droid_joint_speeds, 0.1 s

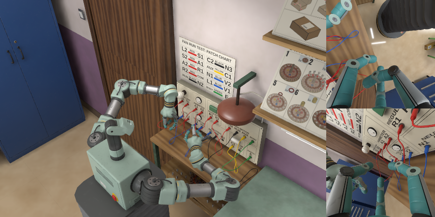R joints 74 37 -98 116 -24 -38 -63, 561 42 228, 64 77 -1, 0 -1 -100, 41, tips 0 -28 147, 25 15 146, -25 14 146. L joints 110 33 -107 92 -94 108 -144, 471 170 228, -25 -7 -97, -93 -25 26, 29, tips 0 -28 103, 17 -10 147, -17 -10 147. Torso joints 350. Base. Camera -446 -947 1551, 49 61 -63, 74 -67 -7

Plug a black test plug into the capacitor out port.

[0.00, 0.02, 0.00, 0.02, 0.01, -0.01, 0.00, 0.71, 0.000, 0.000, 0.000, 0.000, 0.000, 0.000, 0.000, 0.000, 0.000, 0.00, 0.00, 0.01, 0.02, 0.00, 0.00, 0.03, 0.80, 0.000, 0.000, 0.000, 0.000, 0.000, 0.000, 0.000, 0.000, 0.000, 0.000, 0.003, -0.193, -0.18]
